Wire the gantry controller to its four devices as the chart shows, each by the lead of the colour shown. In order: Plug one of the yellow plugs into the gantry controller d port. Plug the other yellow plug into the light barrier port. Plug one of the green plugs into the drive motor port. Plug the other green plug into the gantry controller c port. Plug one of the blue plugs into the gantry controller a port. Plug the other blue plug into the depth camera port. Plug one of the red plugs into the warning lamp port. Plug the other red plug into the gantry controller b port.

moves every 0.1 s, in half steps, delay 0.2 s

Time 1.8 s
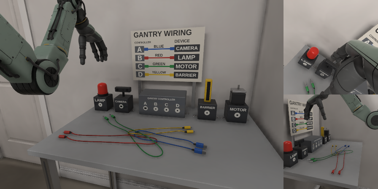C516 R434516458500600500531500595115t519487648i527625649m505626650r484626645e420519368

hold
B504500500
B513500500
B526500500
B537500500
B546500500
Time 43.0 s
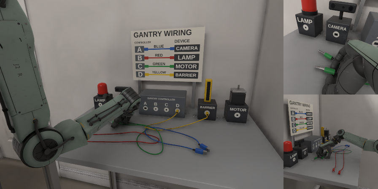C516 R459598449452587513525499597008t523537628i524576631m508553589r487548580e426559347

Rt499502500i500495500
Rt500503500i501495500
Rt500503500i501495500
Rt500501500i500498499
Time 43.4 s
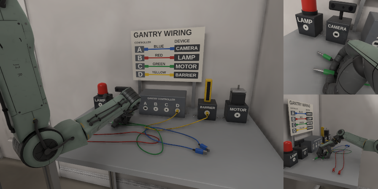C516 R459598449452587513525499597004t523539628i524570631m508553589r487548580e426559347

Rt500505498i501494497m500500498r500500497
Rt501509496i502491495m500500496r500500496
Rt501510496i502490495
R498498500t501510496m500500496r500500496
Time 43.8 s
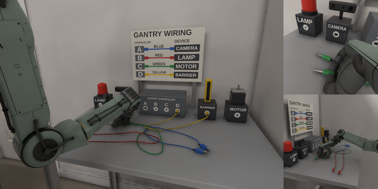C516 R459598449452587513525499597002t523540629i524568631m508553589r487548579e427559347

R498490500i501490495m500500496
R500482500t500509497i501492496m500500496r500500497
R500476500t500506498i501494498m500500496r500501497
R500470500t500505498i501495498m500500496r500501497
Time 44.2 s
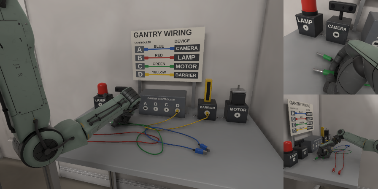C516 R459597449452587513525500597000t523541629i525567631m508553583r486548574e426559347

R500468500r500501497
R500480500m500501497r500501497
R500492500
hold
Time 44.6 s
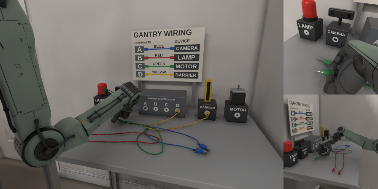C516 R459591449452587513525500597000t522540629i525567632m508553578r486550571e427559348

Rm500500499r500501499
R504500500
R522490495500506500500
R544480490500516500500
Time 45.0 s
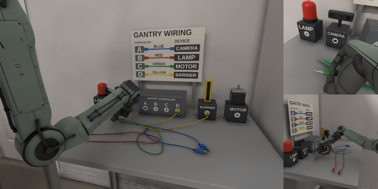C516 R459590449452587513525500597001t522540629i525567632m508554576r486551568e427559348

R571476483500524500500
R589476477500530500500
R597480474500532500500i501494497
R599484474500532500500t501506497i501493496
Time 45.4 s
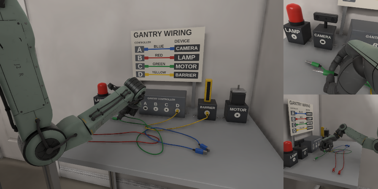C516 R471586446453586519538500592001t522540629i525567632m508554576r486551568e428559349

R599486474498532498500t501507497
R599488474498534498500t501508496i502492495
R599492472498534498500t501509496i502491495
R597494472500532500500t501510495i502490494
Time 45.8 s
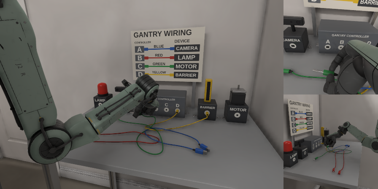C516 R493582441460586530560500580001t522541629i524567631m508554576r486551568e432559350

R599494474500532498500
R599496474498534498500
R599496476498534498500i502491495
R597498476498534498500
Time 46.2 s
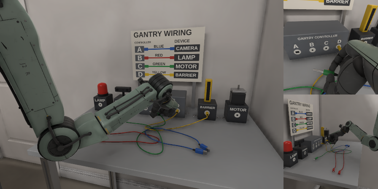C516 R515581435468586539578500563000t522541629i525567631m508554576r486551568e438558352

R599498476500534498500
R599498476500534498500
R601500478498534498500
R601502480498534498500
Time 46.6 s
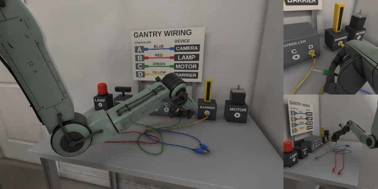C516 R537580429479586546591500542000t522541629i525567631m508554576r486551568e446557354

R601502480500534498500
R599502482500534498500
R599504486498534498500
R601506488498534498500
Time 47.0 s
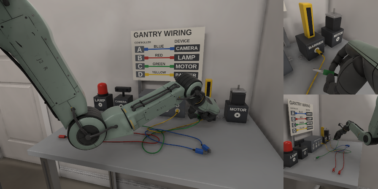C516 R560581425490586550598501518000t522541629i525567631m508554576r486551568e456554357

R600508490498534498500
R600510494498534498500
R600514502498534498500
R598516510500534498500
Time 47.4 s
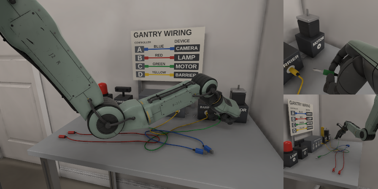C516 R582582422503586550600501493000t522541629i525567631m508554576r486551568e468548361

R583518519500530498500
R567520527498526496500
R543518532498520496500
R523514531498514498500
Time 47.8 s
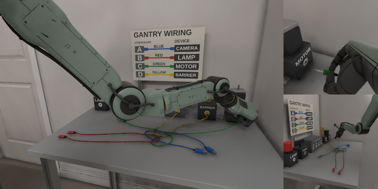C516 R602586424514586549596502470000t522541629i525567631m508554576r486551568e483538368

R507508520498508498500
hold
Rt501507497i501493497r500501499
Rt501505498i500496498
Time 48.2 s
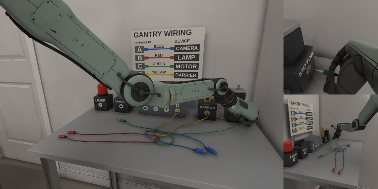C516 R607589429519587546593500462000t522541629i525567631m508554576r486551568e489531374

hold
hold
R502502508498500500500
R504502512498498502500t501507497i501493496m500500501r500499501
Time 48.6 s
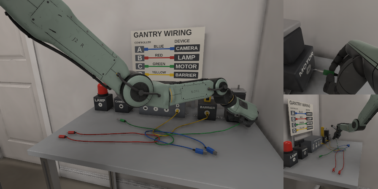C516 R607589429519587546593500462001t522541629i524567631m508554576r486552567e489531375

R504500512498498502500t501510496i502490495
R504500510t501510495
R502500510t501511495i502490495m500500499
R502498508
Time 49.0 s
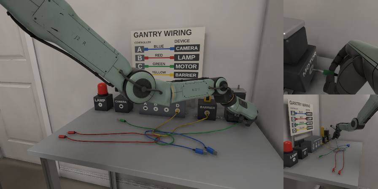C516 R608589431518587545593500463000t522541629i525567631m508554577r486551568e491529376

R502498508r500501500
R502500508
hold
hold
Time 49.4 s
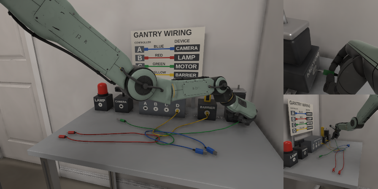C516 R609589433518587545593500463000t522541629i525567631m508554576r486552568e492527378

hold
R502500504
R504500508
R504500512
R503498516
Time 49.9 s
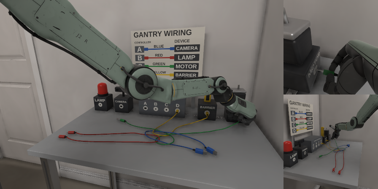C516 R609589433518587545593500463000t522541629i525567631m508554576r486552568e493526378

R505498520t502513494i502488493
R505498524t504515493i503486492
R505500524t504517492i503484491
R505498526t505519490i504483489
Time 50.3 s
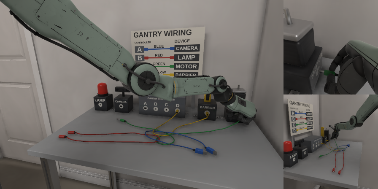C516 R610589435518587545593500463000t521541629i525567631m508554576r486552568e494524380

R507498528t506520489i504481488
R507498528t507521489i504480487
R505498526t506521490
Rt506521489
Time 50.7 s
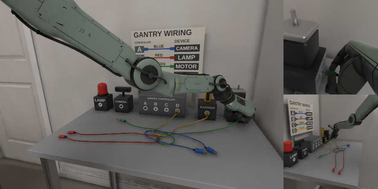C516 R610589438518587545593500463000t518542628i525567631m508554576r486552568e496520382

R504498510
R502498508
hold
R502498510
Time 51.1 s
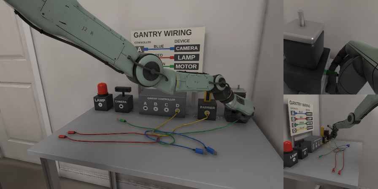C516 R611589440518587545593500463000t518542628i525567631m508554576r486552568e498518384

R502496512
R503496514
R503496516
hold
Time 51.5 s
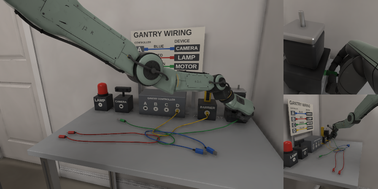C516 R611589440518588545593500463000t518542628i525567631m508554576r486552568e498518384

hold
R502498510t505516492i503484490
R502498504t502505498i501494497
R502500502t500499500i499500500
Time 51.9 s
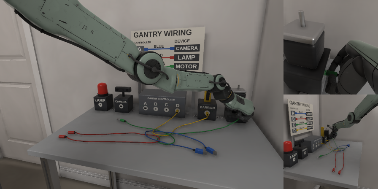C516 R611589440518587545593500463000t518542628i525567631m508554576r486552568e498517384

R500500502i499501500
Rt500499500
R498502500t500499500i500501500
Rt500497500i499503500
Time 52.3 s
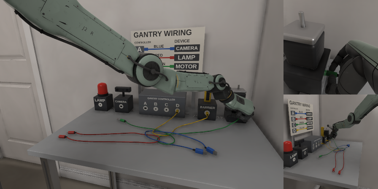C516 R611589440518587545593500463002t518540628i524568631m508554576r486552568e497518384

Rt502494500i499508499m500499504r500498503
R498494496t503496501i499508499m500499507r500497507
R498482492t503499500i500504499m500500507r500497508
R497472486t502502500m500500507r500499507
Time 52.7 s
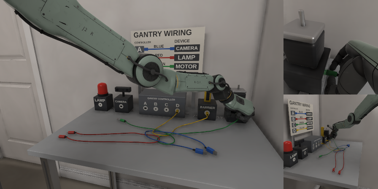C516 R610589440518587545593500463009t519536628i524574631m508553578r486551570e497518383

R493462480t501498500i499502500m499500507r500500505
R489452472i499503500r500500503
R487452469
R493470482i500501500m500500501
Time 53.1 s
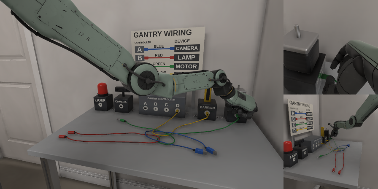C516 R609582436518587545593500463011t522535628i523578630m508553588r486549578e494524380

hold
R500500500
hold
hold
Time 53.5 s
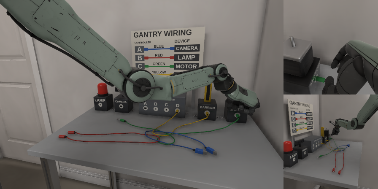C516 R608577433518587545593500463013t522534629i523579630m508553589r486549579e491529377

R478498503500494500500
R452498506500486500500
R426500511500478500500
R409498515502472500500
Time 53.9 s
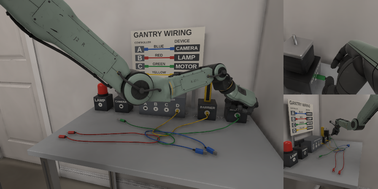C516 R605577433517587546594500466013t522534629i523579630m508553589r486549579e489530377

R401500514502470500500
R401500514500470500500
R401502514500470502500
R401502516502468502500
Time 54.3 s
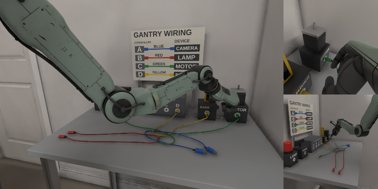C516 R585576436508587548599499485013t522533629i523579630m508553589r486549579e476542371

R401502516502468502500
R399502514500470502500
R399504516500470502500
R401504516502468502500
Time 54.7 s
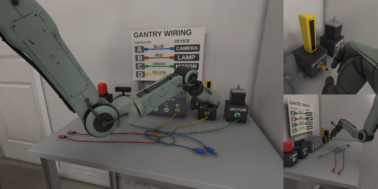C516 R563576440497587549600499507013t522533629i523579630m508553589r486549579e463550366

R401504516502468502500
R401506516502470504500
R401508516500470502500
R401508516500468502500
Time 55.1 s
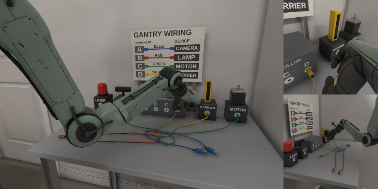C516 R540577443486587547596499530013t522533629i523579630m508553589r486549579e452554361

R401508516502468502500
R401510516502470502500
R401512516500470502500
R401514516500470504500
